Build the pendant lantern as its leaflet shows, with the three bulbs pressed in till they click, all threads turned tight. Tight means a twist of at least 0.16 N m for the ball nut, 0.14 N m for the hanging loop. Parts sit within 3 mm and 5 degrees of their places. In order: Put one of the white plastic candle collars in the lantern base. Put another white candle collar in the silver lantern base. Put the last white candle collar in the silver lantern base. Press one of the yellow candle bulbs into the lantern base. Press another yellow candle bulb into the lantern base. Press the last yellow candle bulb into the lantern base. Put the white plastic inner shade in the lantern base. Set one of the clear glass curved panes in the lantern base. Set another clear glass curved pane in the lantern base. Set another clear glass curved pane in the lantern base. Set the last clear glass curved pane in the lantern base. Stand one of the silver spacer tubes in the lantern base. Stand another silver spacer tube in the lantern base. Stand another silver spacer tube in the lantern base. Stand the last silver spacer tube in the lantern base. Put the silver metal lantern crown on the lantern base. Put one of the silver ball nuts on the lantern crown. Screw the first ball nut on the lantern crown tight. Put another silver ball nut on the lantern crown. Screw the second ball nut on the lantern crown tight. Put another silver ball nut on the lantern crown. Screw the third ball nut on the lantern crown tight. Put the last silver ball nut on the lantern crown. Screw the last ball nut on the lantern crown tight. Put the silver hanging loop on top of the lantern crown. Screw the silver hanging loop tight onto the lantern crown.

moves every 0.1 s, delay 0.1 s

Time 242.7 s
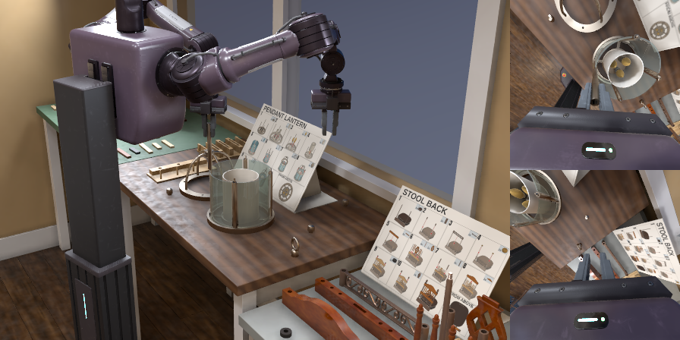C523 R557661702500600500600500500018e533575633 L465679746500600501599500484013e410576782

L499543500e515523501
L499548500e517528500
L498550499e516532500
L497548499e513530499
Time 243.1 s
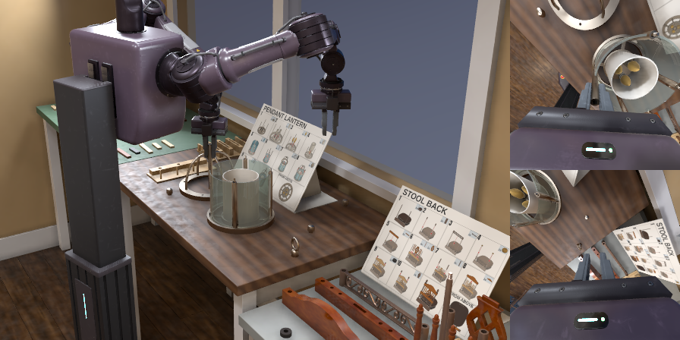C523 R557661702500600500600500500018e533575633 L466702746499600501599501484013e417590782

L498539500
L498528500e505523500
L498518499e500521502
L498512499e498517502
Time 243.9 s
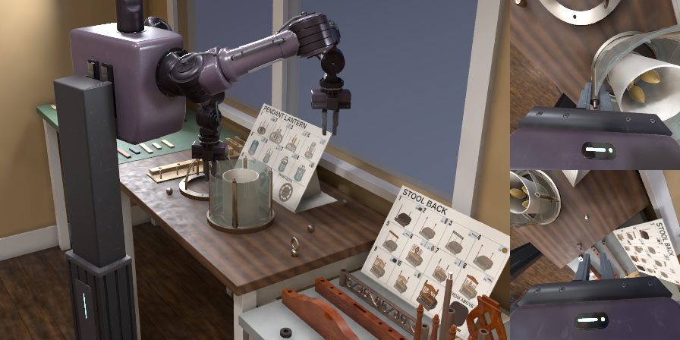C523 R557661702500600500600500500018e533575633 L465717746500600501599500484013e419603783

L498500499500500500511
hold
hold
hold
L499497500
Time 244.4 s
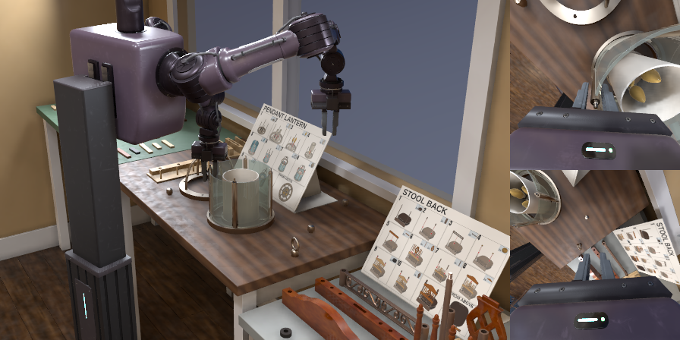C523 R557661702500600500600500500018e533575633 L465717746500600501599500484024e419603783

L499484500
L499469501
L498460503e491474503
L497459506500500500536e488473503
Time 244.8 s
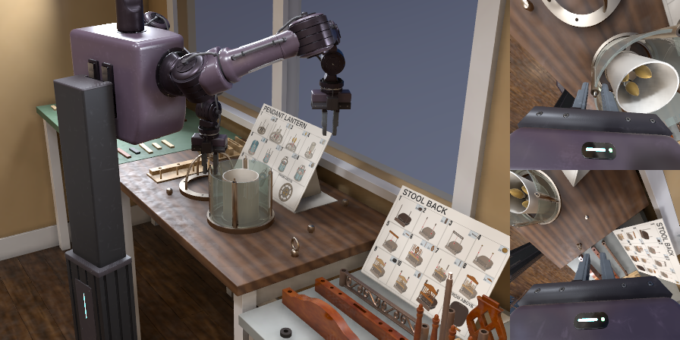C523 R557661702500600500600500500018e533575633 L465708746500600501599500484024e418599783

L497471519e482481506
L496486532500501500500e480489507
L495498543e481495507
L495503550499502500500e481499507
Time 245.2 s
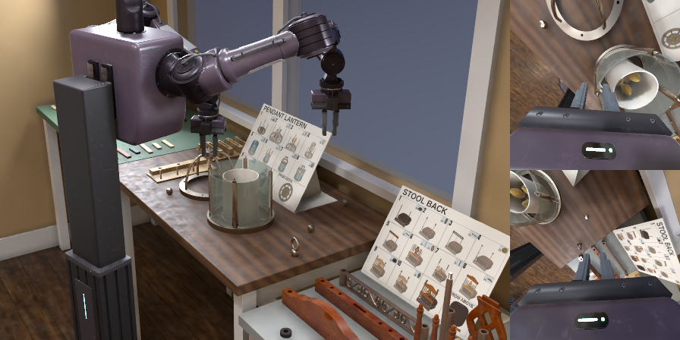C523 R557661702500600500600500500018e533575633 L464698759500600501599500483042e408589787

L495505552e483500506
L494504551500501500500
L495504550501502500500e488508505
L495504551e490513505
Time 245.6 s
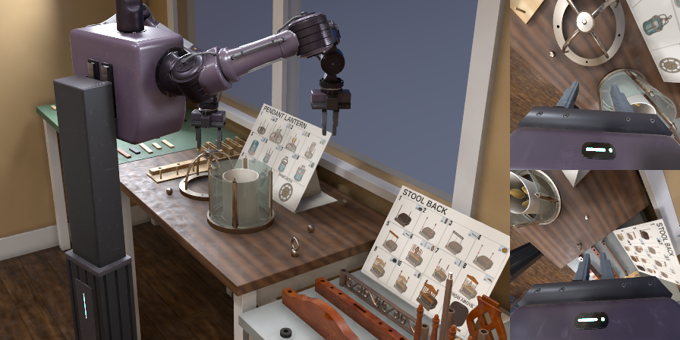C523 R557661702500600500600500500018e533575633 L463700780500600500598500480060e402589789

L494505550500501500500
L495507547500501500500
L496510535e500516502
L497512520500501500500
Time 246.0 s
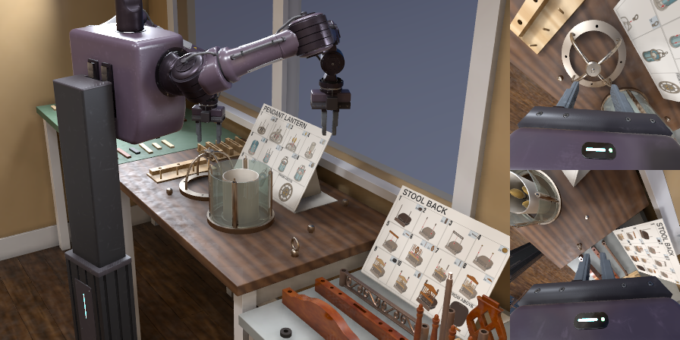C523 R557661702500600500600500500018e533575633 L461703801500600500598500479060e398593790

L498508509
hold
hold
hold
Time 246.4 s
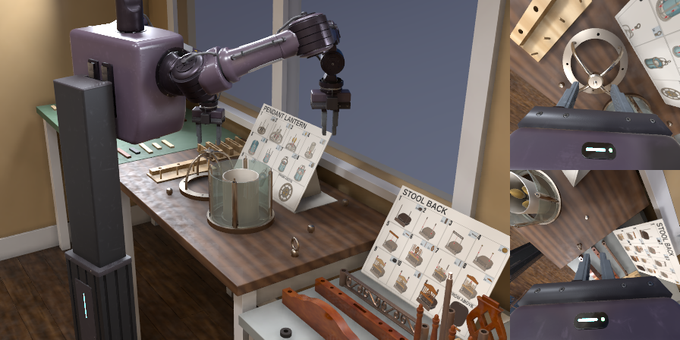C523 R557661702500600500600500500018e533575633 L461706805500600500597500478060e398597791

hold
L498500500
hold
hold
hold
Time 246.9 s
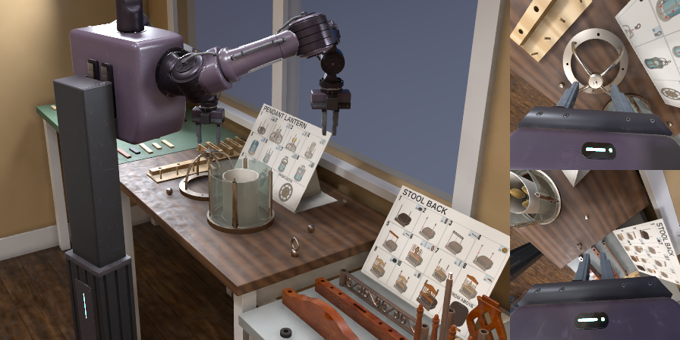C523 R557661702500600500600500500018e533575633 L461706805500600500598500478060e398597791

L499499499
L500499499
L500499498
hold
hold
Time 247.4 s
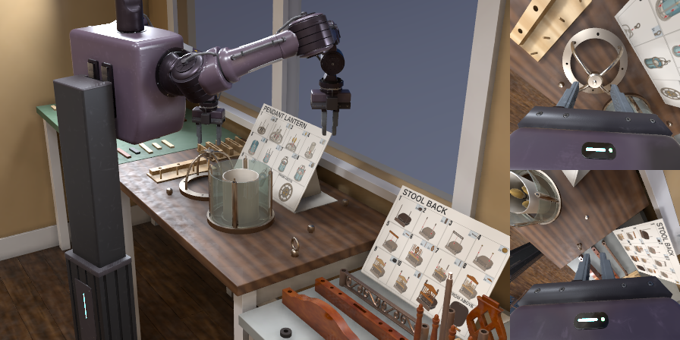C523 R557661702500600500600500500018e533575633 L461706805500600500598500478060e399597791

hold
L499507499501501499500
L499516499
L499520499
L499520500
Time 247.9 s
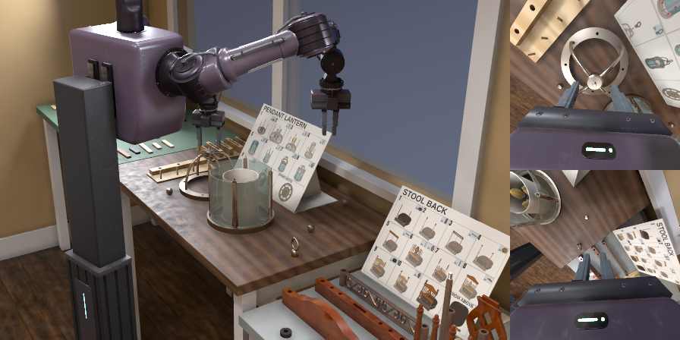C523 R557661702500600500600500500018e533575633 L461711805500600501597500477060e400601791

L499518500
L498515499
L499507499
L498501499
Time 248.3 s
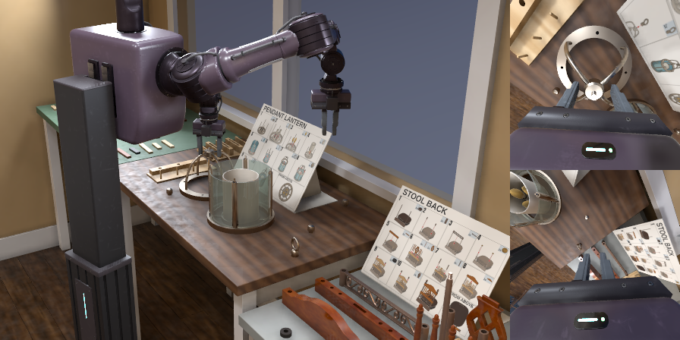C523 R557661702500600500600500500018e533575633 L462718805500600501597500477060e401604790

hold
L499499500500500500460
L499499500500500500460
L499500499500500500460
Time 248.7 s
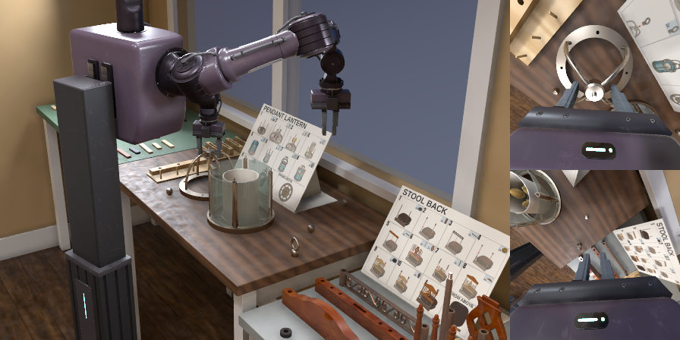C523 R557661702500600500600500500018e533575633 L462718805500600501597500477060e402605790

L498500499500500500460
L498499499500500500460
L499499499500500499490
L499499500500500499490
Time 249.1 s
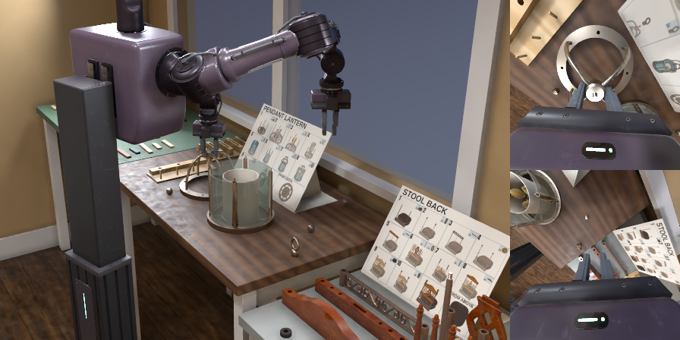C523 R557661702500600500600500500018e533575633 L461719805500600501597500477035e402605790

L499499500500500500490
hold
hold
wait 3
L499483498
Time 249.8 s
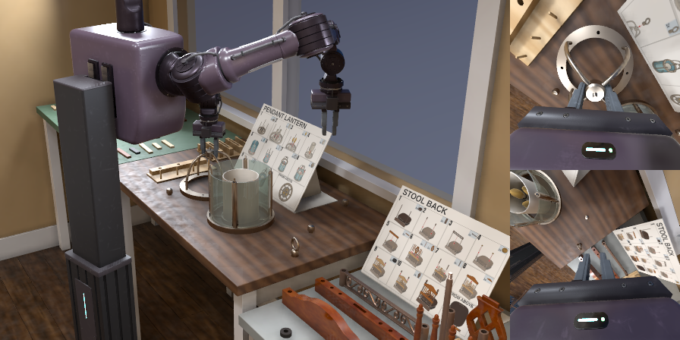C523 R557661702500600500600500500018e533575633 L461719805500600501597500477035e402605790

L500465496
L503452494500500499500e492472501
L502447491
L503445489
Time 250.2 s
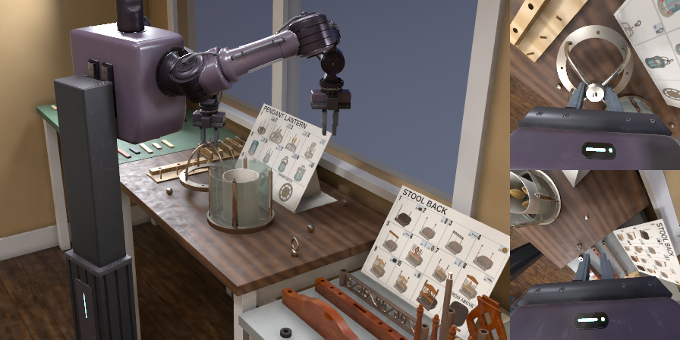C523 R557661702500600500600500500018e533575633 L462706804500600500597500477035e398597791

L505446488
L506447487
L507449484500499500500
L510454477e506479493
